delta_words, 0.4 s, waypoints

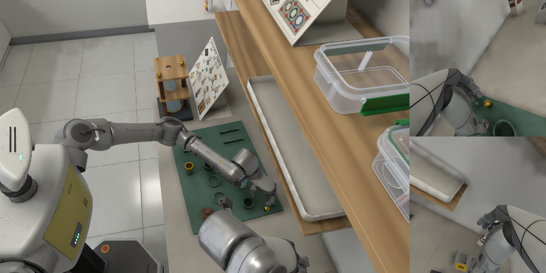R 146 671 172, 0 100 0, 100 0 1, 104, tips 9 -10 133, 25 112 135, 7 113 135, -11 113 131. L 246 1103 543, -2 100 1, -92 -2 39, 45, tips 14 -20 134, 26 -81 136, 6 -81 135, -11 -43 72. Base. Camera 1200, 0 78 62, 100 0 0

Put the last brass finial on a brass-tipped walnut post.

R right 0 tipaway 0 L right 33 down 40 near 15 cw 1 tipright 1t501499500i500502500m500501500r500500500 B500500500
